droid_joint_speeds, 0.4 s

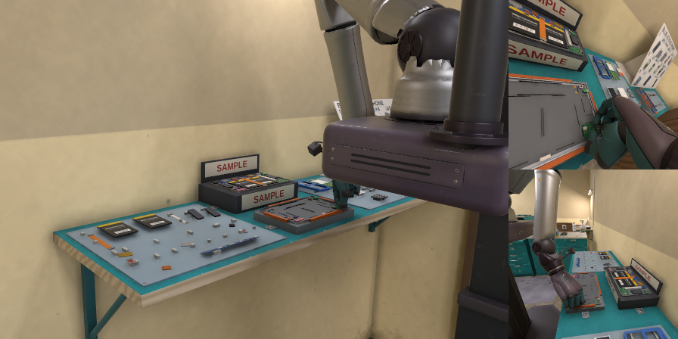R joints 20 62 -19 118 -9 -35 29, 401 -266 16, 0 -1 -100, 73 -68 1, 3, tips 17 34 106, 19 60 107, 6 44 74, -10 40 66, -21 39 60. Torso joints 822. Base. Camera -255 677 355, 70 -68 -21, -69 -72 3

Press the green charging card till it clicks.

[0.00, 0.07, 0.01, -0.04, 0.02, -0.02, 0.00, 1.00, 0.004, 0.024, -0.012, 0.002, -0.019, -0.011, 0.002, 0.000, -0.008, 0.000, 0.000, -0.008, 0.000, -0.002, -0.004, -0.002, 0.000, 0.000, 0.000]
